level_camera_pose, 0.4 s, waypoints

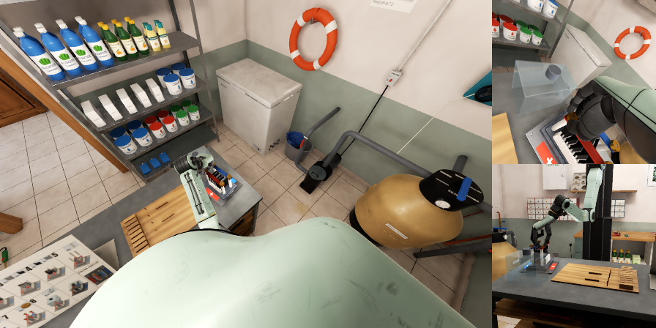R -231 779 507, 0 100 0, 28 0 96, 13, tips 17 41 147, 30 72 148, 7 74 148, -14 50 70. Base. Camera 940, 0 82 58, 100 0 0
R442695377500600500528500596013t500500500i500500500m500500500r500500500 B500500500

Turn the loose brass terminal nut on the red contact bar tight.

R443695377500600500560500580000t507527489i498490496m500486493r500503497
